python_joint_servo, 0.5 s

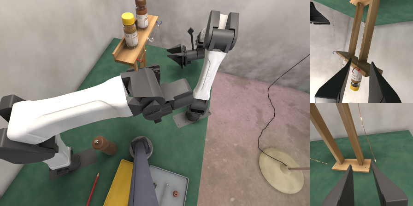R joints -33 29 109 82 17 51, 387 -305 141, 36 91 -23, 93 -38 -3, 40. L joints 95 21 67 81 161 79, 175 -93 250, 94 -14 -32, 14 99 0, 40. Camera -101 -24 626, 43 -17 -89, -38 -93 0
right.servo_j([-0.573, 0.513, 1.896, 1.432, 0.299, 0.884])
right.gripper.move(0.040)
left.servo_j([1.654, 0.372, 1.165, 1.418, 2.811, 1.377])
left.gripper.move(0.040)

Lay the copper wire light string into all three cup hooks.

right.servo_j([-0.664, 0.503, 1.921, 1.448, 0.345, 0.831])
left.servo_j([1.706, 0.314, 1.164, 1.457, 2.814, 1.378])
